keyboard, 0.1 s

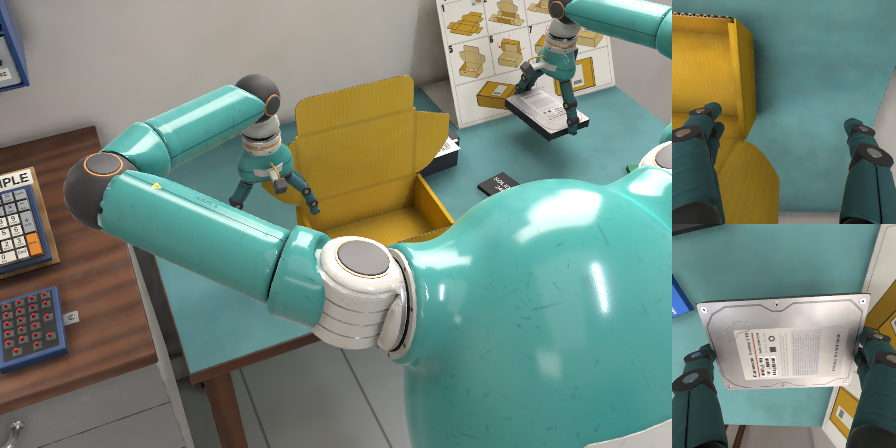R 409 865 1246, -1 100 -1, -46 0 89, 126, tips 0 -80 143, 12 81 143, -12 81 142. L -142 822 899, 0 100 -1, -93 0 -36, 126, tips 0 75 145, 12 -73 146, -12 -74 147. Base. Camera 952, -3 69 73, 100 4 0

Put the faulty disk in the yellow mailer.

R> a15 r10 s17 q5
